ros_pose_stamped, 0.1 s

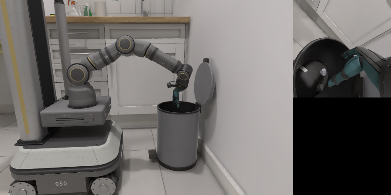R 559 65 368, 0 0 -100, 0 100 0, 81, tips 12 -9 104, 18 86 105, 3 87 105. Camera 328 -873 638, 6 97 -24, 100 -7 -1
pose: {position: {x: 0.5590, y: 0.0655, z: 0.3677}, orientation: {x: 0.001, y: 1.000, z: 0.001, w: 0.000}}
gripper: {position: 0.0806}
thumb: {thumb_x: 0.0125, thumb_y: -0.0086, thumb_z: 0.1038}
index: {index_x: 0.0179, index_y: 0.0855, index_z: 0.1055}
middle: {middle_x: 0.0033, middle_y: 0.0874, middle_z: 0.1051}

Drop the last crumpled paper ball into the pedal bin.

pose: {position: {x: 0.5531, y: 0.0651, z: 0.4192}, orientation: {x: 0.001, y: 1.000, z: 0.001, w: 0.001}}
thumb: {thumb_x: 0.0123, thumb_y: -0.0089, thumb_z: 0.1044}
index: {index_x: 0.0180, index_y: 0.0870, index_z: 0.1054}
middle: {middle_x: 0.0033, middle_y: 0.0874, middle_z: 0.1052}
